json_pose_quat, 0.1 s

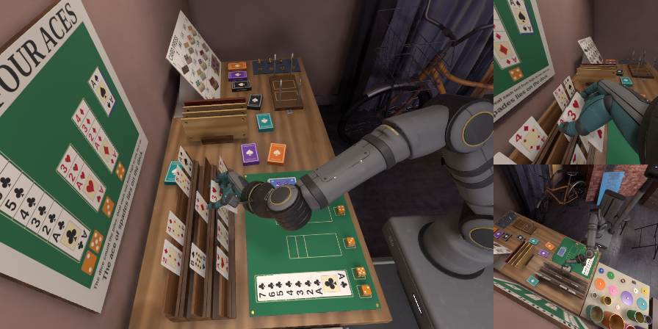R 648 -100 1017, 78 0 -63, 0 -100 0, 28, tips 12 11 105, 13 67 106, 5 37 58. Base. Camera 560 235 1524, 1 -64 -77, -100 4 -4
{"arm": {"position": [0.648, -0.100, 1.017], "rotation": [0.001, 0.902, 0.002, 0.432], "gripper": 0.028, "thumb": [0.012, 0.011, 0.105], "index": [0.013, 0.067, 0.106], "middle": [0.005, 0.037, 0.058]}, "base": [0.000, 0.000, 0.000]}

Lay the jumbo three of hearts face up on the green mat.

{"arm": {"position": [0.591, -0.083, 0.972], "rotation": [-0.001, 0.936, 0.001, 0.351], "gripper": 0.013, "thumb": [0.013, 0.016, 0.105], "index": [0.012, 0.064, 0.106], "middle": [0.005, 0.037, 0.057]}}
